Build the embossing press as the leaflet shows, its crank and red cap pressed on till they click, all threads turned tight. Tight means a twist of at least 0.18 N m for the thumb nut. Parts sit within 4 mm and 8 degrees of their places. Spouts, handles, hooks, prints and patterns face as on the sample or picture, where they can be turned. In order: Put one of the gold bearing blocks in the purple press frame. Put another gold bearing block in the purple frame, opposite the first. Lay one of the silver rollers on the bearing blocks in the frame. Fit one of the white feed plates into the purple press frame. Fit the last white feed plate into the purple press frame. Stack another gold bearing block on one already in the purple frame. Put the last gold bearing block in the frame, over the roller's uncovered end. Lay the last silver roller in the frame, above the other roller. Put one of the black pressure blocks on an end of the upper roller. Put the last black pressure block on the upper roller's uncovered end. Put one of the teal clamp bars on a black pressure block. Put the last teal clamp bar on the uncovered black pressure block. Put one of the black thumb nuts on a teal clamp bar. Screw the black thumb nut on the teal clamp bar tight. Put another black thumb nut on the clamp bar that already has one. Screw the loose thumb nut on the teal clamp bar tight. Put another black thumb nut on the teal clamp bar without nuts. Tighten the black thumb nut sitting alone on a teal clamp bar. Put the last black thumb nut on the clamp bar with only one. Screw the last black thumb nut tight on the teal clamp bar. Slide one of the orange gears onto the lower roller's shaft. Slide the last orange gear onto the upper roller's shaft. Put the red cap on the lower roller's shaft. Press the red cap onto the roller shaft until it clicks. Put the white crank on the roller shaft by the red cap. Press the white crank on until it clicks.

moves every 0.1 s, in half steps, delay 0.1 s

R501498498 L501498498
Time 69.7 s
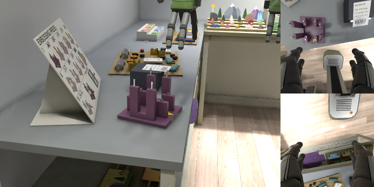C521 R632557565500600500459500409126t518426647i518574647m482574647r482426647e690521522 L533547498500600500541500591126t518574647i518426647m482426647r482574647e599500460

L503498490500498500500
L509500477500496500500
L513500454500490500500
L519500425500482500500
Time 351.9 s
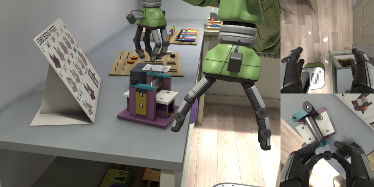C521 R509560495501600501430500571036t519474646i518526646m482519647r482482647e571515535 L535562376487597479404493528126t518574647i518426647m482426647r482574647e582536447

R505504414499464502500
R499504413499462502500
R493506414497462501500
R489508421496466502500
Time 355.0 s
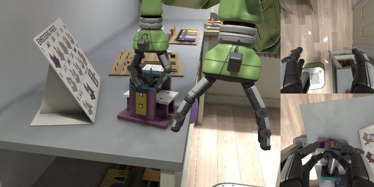C521 R507570461500600500404500528036t519474646i518526646m482519647r482482647e563509515 L535562376487597479404493528126t518574647i518426647m482426647r482574647e582535447

Rt500503500i500497500m500504499r500494500
R504498505m500505499r500493500
R505500508
R504500512m500502500r500498500
R508500519m500500501r500501500
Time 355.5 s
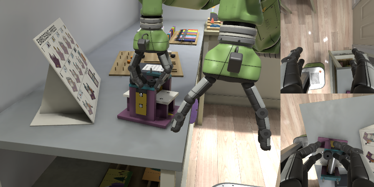C521 R508570462500600500404500528030t519477646i518523646m482524646r482476647e564510516 L535562376487597479404493528126t518574647i518426647m482426647r482574647e582535447

R509500520m500499500
R509500517
R504498512
hold
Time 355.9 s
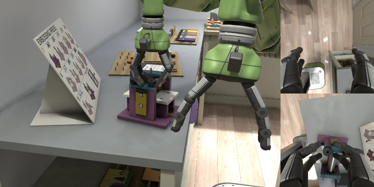C521 R508570465500600500404500528030t519477646i518523646m482523646r482477647e565513519 L535562376487597479404493528126t518574647i518426647m482426647r482574647e582535447

hold
hold
Rt500504500i500496500m500495500r500505500
hold
Rt500504500i500496500r500505500
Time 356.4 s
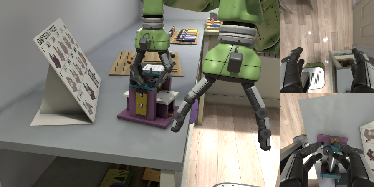C521 R508570465500600500404500528023t519481646i518520646m482519646r482481647e565513519 L535562376487597479404493528126t518574647i518426647m482426647r482574647e582535447

Rt500504500i500496500m500495500r500505500
Rt500504500i500496500m500495500r500505500
Rt500504500i500496500m500495500r500505500
Rt500504500i500496500m500495500r500505500
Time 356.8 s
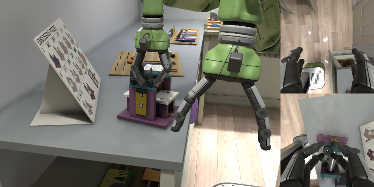C521 R508570465500600500404500528015t519485646i518516646m482515646r482486647e565513519 L535562376487597479404493528126t518574647i518426647m482426647r482574647e582535447

Rt500504500i500496500m500495500r500505500
Rt500504500i500496500m500495500r500505500
Rt500504500i500495500m500495500r500506500
Rt500504500i500495500m500495500r500506500
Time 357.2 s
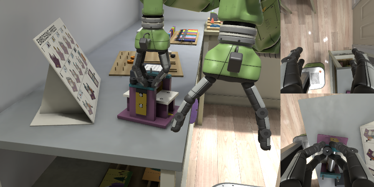C521 R508570465500600500404500528006t519490646i518511646m482509647r482491647e565513519 L535562376487597479404493528126t518574647i518426647m482426647r482574647e582535447

Rt500504500i500495500m500495500
Rt500504500i500495500m500500499
Rt500501500i500499500m500498499r500503499
R503500502t500511494i500483491m500480490r500520489
Rt500520488i500470481m500467480r500532479
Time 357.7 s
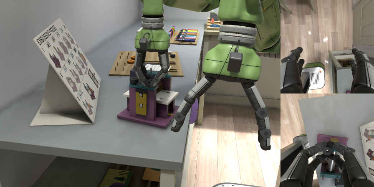C521 R508570465500600500404500529000t519493647i518508647m482508647r482494647e565513519 L535562376487597479404493528126t518574647i518426647m482426647r482574647e582535447

Rt500522487i500468479m500466478r500534477
Rt499520488
Rm500468479
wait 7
R503498502500524500500
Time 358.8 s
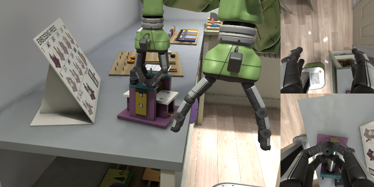C521 R508570465500600500404500529000t519496645i518506645m482505646r482495646e565513519 L535562376487597479404493528126t518574647i518426647m482426647r482574647e582535447

R503498502500568500500
R503496502500596500500
R503496502500606500500t500521487i500468478m500466477r500535476
R503498502500608500500t500522486i500466476m500464474r500537473
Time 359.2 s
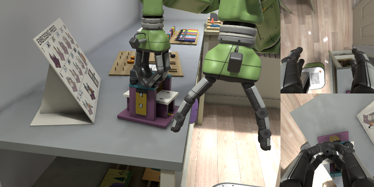C521 R508570465500600500432500573000t519497644i518504645m482504645r482497646e565516518 L535562376487597479404493528126t518574647i518426647m482426647r482574647e582535447

R503496502500608500500t500525483i500464471m500461469r500539468
R503496502500606500500t500526481i500462469m500460467r500541466
R503496502502606501500t499526482
R503496502502606501500m500460468
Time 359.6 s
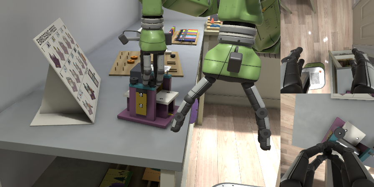C521 R508570465501600500506500600000t519497644i518504645m482503645r482497646e564519518 L535562376487597479404493528126t518574647i518426647m482426647r482574647e582535447

R503496502499608502500
R503496502499608502500
R503496502500606500500
R503496502500606500500
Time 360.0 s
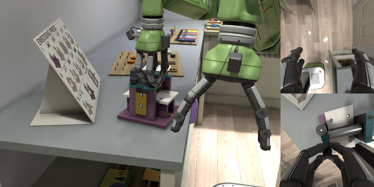C521 R508570465500600500577500564000t519497644i518504645m482504645r482497646e564522518 L535562376487597479404493528126t518574647i518426647m482426647r482574647e582535447

R503496502500608500500
R503496502500608500500
R503496502500608500500
R503496502500608500500
